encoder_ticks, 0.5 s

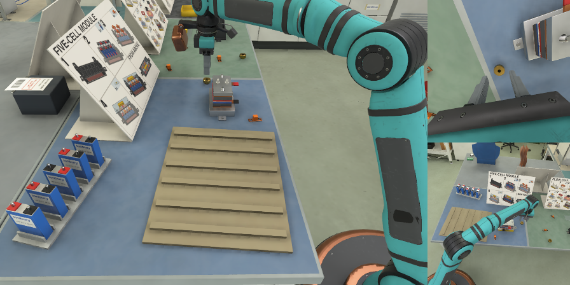R joints 56 24 72 0 84 -46, 531 -694 63, 0 0 -100, 17 98 0, 46. Base. Camera 645 271 541, -11 -75 -65, -99 13 2
2683,2323,2866,2048,3001,1527,46,0,0,2048

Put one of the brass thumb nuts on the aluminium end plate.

2682,2325,2902,2048,2964,1529,46,0,0,2048
